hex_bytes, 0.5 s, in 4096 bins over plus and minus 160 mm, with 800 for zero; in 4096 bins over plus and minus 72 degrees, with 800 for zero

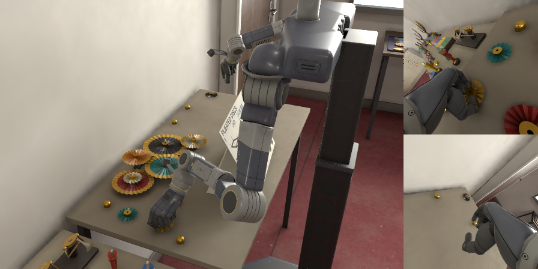R 110 732 1744, 0 100 0, -16 0 99, 19, tips 17 23 106, 17 71 108, 6 44 74, -10 40 66, -22 39 60. L -126 934 1006, 0 100 0, 74 0 67, 9, tips 18 -29 106, 18 -63 107, 6 -43 70, -10 -40 62, -21 -40 56. Base. Camera 1735, 0 50 86, 100 0 0

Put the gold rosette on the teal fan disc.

800800800800800800CBC80080080080080080080080080080080080080080080082481E6BC7F680F82BFFF80080080080280D8028007FF7DD8027F37D97F98037DE800800800
